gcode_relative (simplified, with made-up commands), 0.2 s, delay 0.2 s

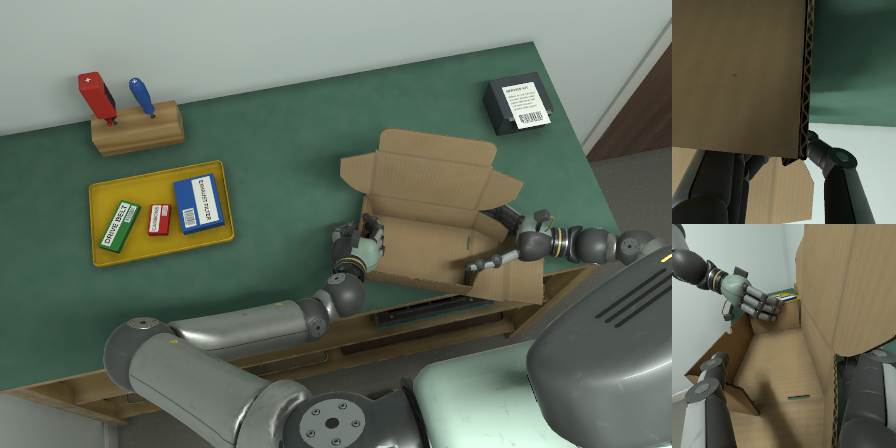R 451 -138 896, 37 92 -11, 92 -38 -9, 126, tips 0 -75 145, 23 77 145, 0 73 146, -23 73 147. L 518 84 890, 74 -35 -57, 40 92 -3, 8, tips 0 14 145, 23 -17 146, 0 -12 147, -23 -6 146. Base. Camera 48 245 2004, 40 -9 -91, -22 -98 0

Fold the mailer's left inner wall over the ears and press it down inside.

T1 G91 G1 X-0.5 Y0.3 Z-0.8 A0.0 B-0.3 C0.1 S122.8
T1 M100 (thumb) 0.0 4.9 0.3
T1 M100 (index) 0.0 2.1 -0.6
T1 M100 (middle) 0.0 -5.4 0.1
T1 M100 (ring) 0.0 -5.6 0.1
T2 G91 G1 X0.0 Y0.0 Z0.0 A0.0 B0.0 C0.0 S0.0
